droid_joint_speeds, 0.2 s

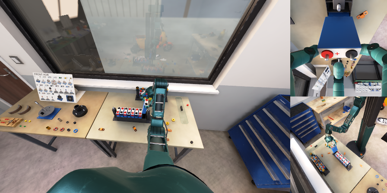R joints -28 41 97 9 -103 -137, 489 323 1108, -26 47 -84, -96 -6 26, 48, tips 0 -44 152, 41 24 152, -5 3 141. Torso joints 755. Base. Head 34 46. Camera 98 46 1651, 57 39 -72, 56 -83 0

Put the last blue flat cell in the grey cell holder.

[0.01, -0.02, -0.14, 0.00, 0.09, -0.04, 0.77, 0.000, 0.000, 0.000, 0.001, 0.005, 0.000, 0.000, 0.000, 0.000, 0.000, 0.000, 0.000, 0.00, 0.00, 0.00]
